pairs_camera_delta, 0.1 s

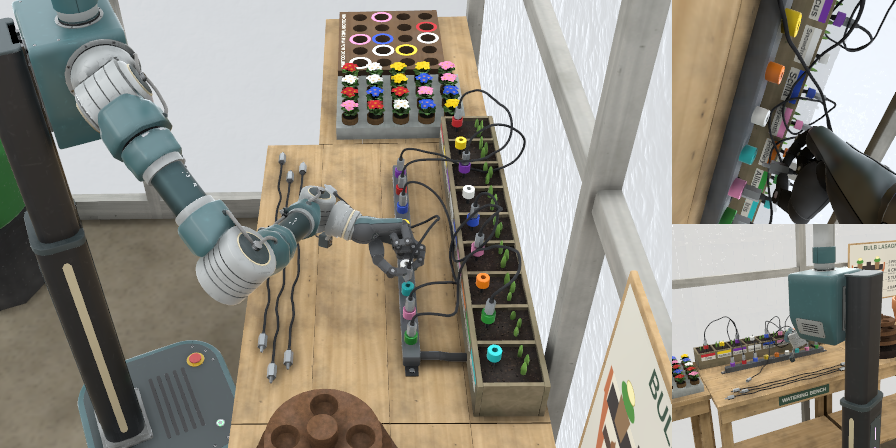R 143 91 1534, 49 79 -37, 87 -40 30, 3, tips 17 34 107, 18 58 108, 7 45 62, -11 43 55, -22 42 50. Base. Camera 1192, -3 -74 -67

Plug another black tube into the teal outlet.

position x=+0 y=+0 z=+0 grip=-3 thumb thumb_x=+1 thumb_y=+10 thumb_z=-5 index index_x=+1 index_y=-9 index_z=-4 middle middle_x=+0 middle_y=+0 middle_z=+1 ring ring_x=+0 ring_y=+0 ring_z=+0 little little_x=+0 little_y=+0 little_z=+0 | base forward=+0 left=+0 turn_left=+0.0
